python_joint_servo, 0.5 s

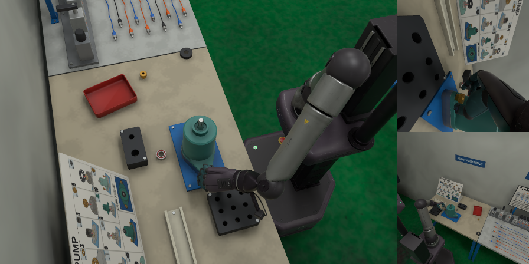R joints -53 28 -13 107 -63 59 65, 480 151 922, 3 -71 -70, 100 4 0, 24, tips 15 20 124, 15 74 125, 7 44 74, -10 40 66, -21 39 60. Torso joints 594. Base. Camera 686 576 2022, -17 -46 -87, -96 28 4
arm.servo_j([-0.932, 0.482, -0.219, 1.863, -1.093, 1.036, 1.141])
arm.gripper.move(0.024)
arm.move_thumb(0.015, 0.020, 0.124)
arm.move_index(0.015, 0.074, 0.125)
arm.move_middle(0.007, 0.044, 0.074)
arm.move_ring(-0.010, 0.040, 0.066)
arm.move_little(-0.021, 0.039, 0.060)
torso.move(0.594)
base.move(0.000, 0.000, 0.000)

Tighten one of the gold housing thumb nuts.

arm.servo_j([-0.977, 0.442, -0.251, 2.016, -1.350, 0.949, 1.181])
arm.gripper.move(0.014)
arm.move_thumb(0.015, 0.025, 0.124)
arm.move_index(0.015, 0.068, 0.125)
arm.move_middle(0.006, 0.044, 0.074)
